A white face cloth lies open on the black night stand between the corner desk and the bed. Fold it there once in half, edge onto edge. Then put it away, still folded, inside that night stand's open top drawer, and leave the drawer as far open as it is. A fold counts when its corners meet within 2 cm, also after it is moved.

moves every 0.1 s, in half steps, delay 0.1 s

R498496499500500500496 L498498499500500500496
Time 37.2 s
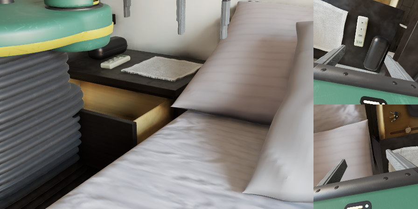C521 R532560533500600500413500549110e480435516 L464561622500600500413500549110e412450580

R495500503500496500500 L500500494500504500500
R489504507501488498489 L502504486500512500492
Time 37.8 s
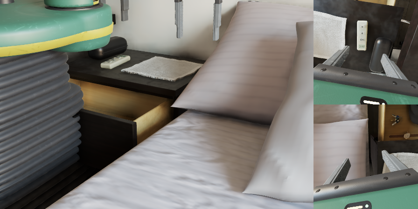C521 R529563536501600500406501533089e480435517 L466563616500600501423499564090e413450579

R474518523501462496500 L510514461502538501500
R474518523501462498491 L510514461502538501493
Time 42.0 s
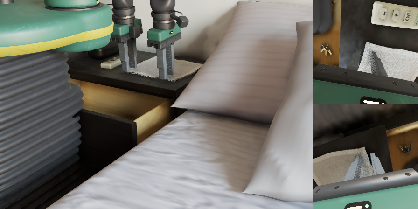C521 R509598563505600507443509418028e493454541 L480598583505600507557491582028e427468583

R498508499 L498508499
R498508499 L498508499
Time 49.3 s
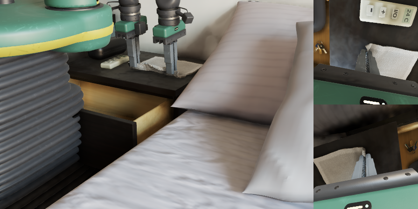C521 R514595570505600507443508418005e493454541 L485595590505600507557491582003e426471587

R538444560 L538444560
R541458565 L541458565
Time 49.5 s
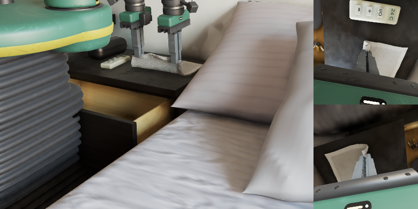C521 R518588576505600507443509418005e493452539 L488588596505600507557491582003e424470589

R543472570 L544474568
R545498572 L543498570502498501500
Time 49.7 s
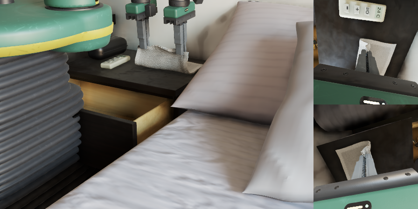C521 R522583582505600507444509418005e494452538 L493583602505600507557492582003e424472591

R543522570 L542522567
R538544560 L539544558
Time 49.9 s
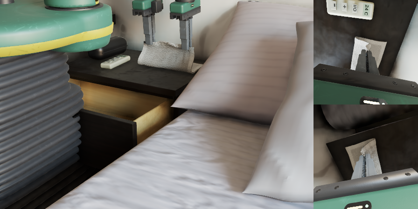C521 R527583590505600507444508418005e496456541 L498583610504600506556492582003e426478593

R531556549501498498500 L531558549
R521556534 L519558535
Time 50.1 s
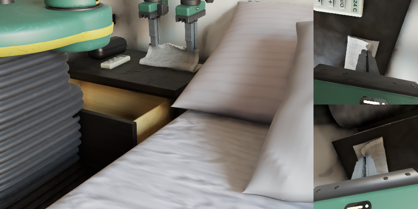C521 R532587597504600507444508418005e499463546 L502587616504600506556493583003e430487593

R511546520 L511546520
R504524507 L504524507
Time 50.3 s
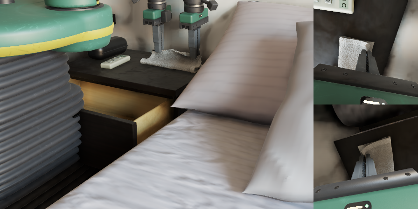C521 R534594601504600507444508417005e502469549 L504594620504600506556492583003e432496593

L500506500
hold
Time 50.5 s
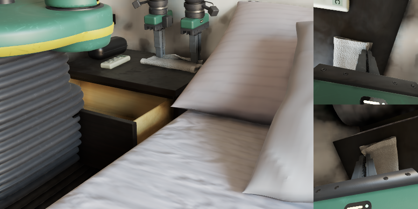C521 R535597602505600507444508417005e502472551 L505597622504600507556492582003e433500592

R498498499500500500531 L498498499500500500533
R498498499 L498498499
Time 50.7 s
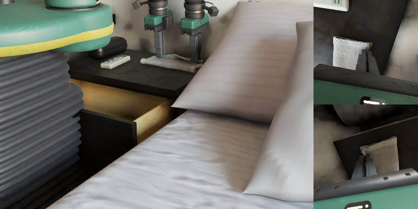C521 R535597602505600507444509417005e502472551 L505597621505600508556491582003e433500592

hold
hold
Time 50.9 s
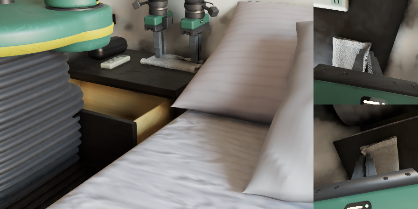C521 R535597602505600507444508417005e502473551 L505597622504600507556492582020e433501592

hold
hold
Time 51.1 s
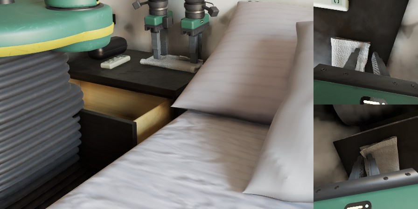C521 R535597602505600507444508417020e502472551 L505597622504600507556492582036e433501592

R498496499
hold
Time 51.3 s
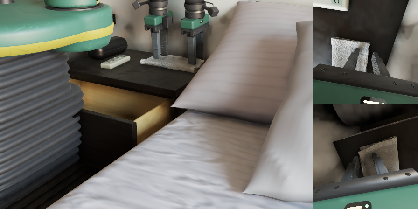C521 R535597602505600507444508417036e502472551 L505597622504600507556492582036e433501592

hold
L496494499
R498492499500500500504 L496492499500500500505
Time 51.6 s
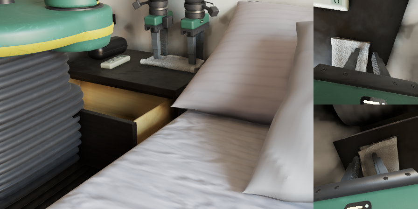C521 R535597602505600507444508417036e502472551 L505597621504600507556492582036e433501592

R498476499 L498476499
R496460499502500499505 L499462498500500500505
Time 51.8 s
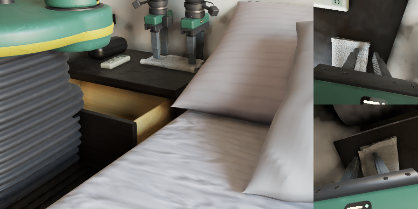C521 R535596602504600507444508417040e502472551 L505597622504600507556492582041e433500592

R482456484 L491456481501500498500
R464464468 L479464458502500499500
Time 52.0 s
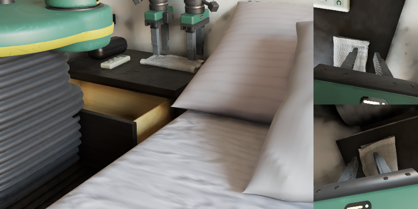C521 R535592601505600508444509417044e502469549 L506592621504600507556491582045e433498592

R448482451502500499500 L469482436503500497500
R440498442503500497500 L465498424503500497500
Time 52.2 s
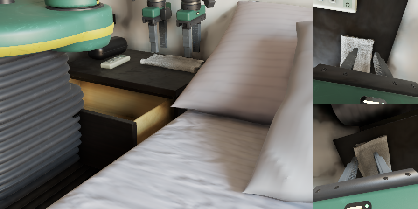C521 R529589596506599509444511418044e498462546 L503589614506599509556489582045e430486592

R447504448 L470504434e491458489
R461504465 L479502454e496478493
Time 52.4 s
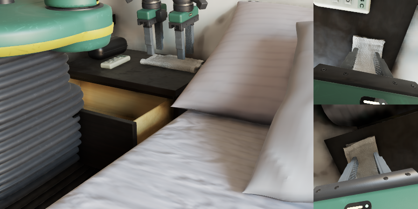C521 R524590591507599510445512418044e497459545 L500590608507599510556488582045e429482591

R480502483500500500500 L487502475500500500500e499492498
hold
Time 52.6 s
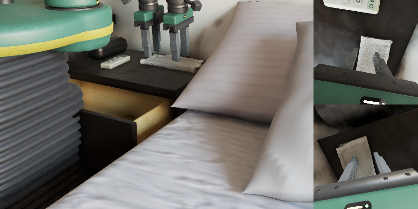C521 R521590588507599510445512418044e495457544 L498590604507599510556488582045e429479590

hold
hold
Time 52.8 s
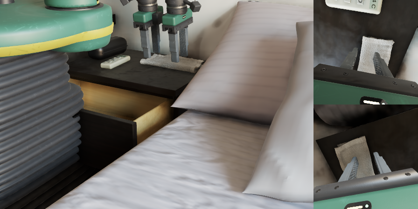C521 R521591588507599510445512418044e494457544 L498591604507599510556488582045e429479590

hold
L498496499
L498494499
hold
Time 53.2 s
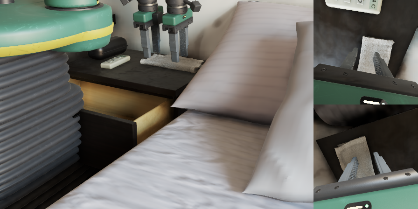C521 R521591588507599510445512418044e494457544 L498591604507599510556488582045e429479590

hold
L496496499
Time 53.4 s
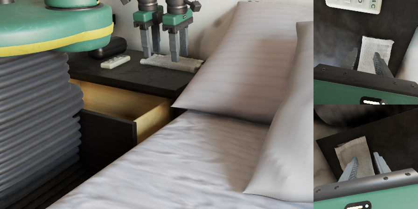C521 R521591588507599510445512418044e494457544 L498590604507599510556488582045e429479590

hold
hold
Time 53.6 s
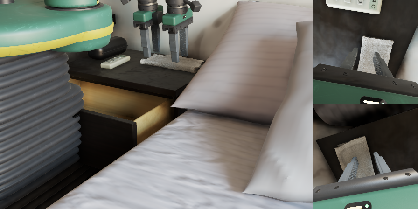C521 R521591588507599510445512418044e494457544 L498590604507599510556488582045e429478590

R499512502 L499512502
R501526504 L499528502
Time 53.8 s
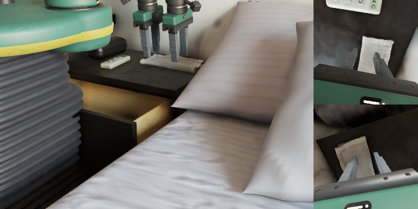C521 R521591588507599510445512418044e494457544 L498590604507599510556488582045e428478590

R501530502500502500500 L499534502
R501526502 L500528500
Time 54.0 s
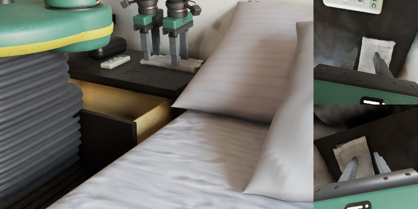C521 R521594589507599510444512418044e495459546 L498594604506599510556488582045e429481590

R498524499 L500524500
R498522499 L498522499
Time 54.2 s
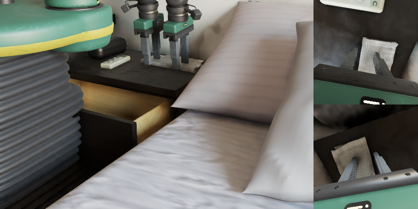C521 R521597589507599510444512418044e496461547 L498597604506599510556488582045e430483590

R501512504 L499512504
R504502507501500498490 L502502507501500498490
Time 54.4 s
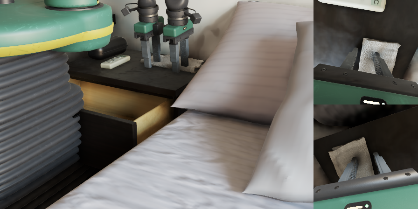C521 R521600589507599510444512418044e497463549 L498600604506599510556488582045e431485590

R505500510 L505500510
R505500510500500500485 L505500510500500500485
